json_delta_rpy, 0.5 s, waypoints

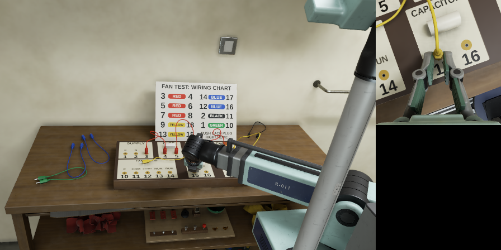R 496 347 78, 56 -19 -81, -33 -94 0, 14. Base. Camera -560 622 884, 85 -18 -49, -16 -98 9

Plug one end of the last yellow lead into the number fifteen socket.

{"arm": {"position": {"x": 2.1, "y": -0.2, "z": -17.0}, "rotation": {"roll": 0.6, "pitch": 1.6, "yaw": 0.0}, "grip": 0.00}}
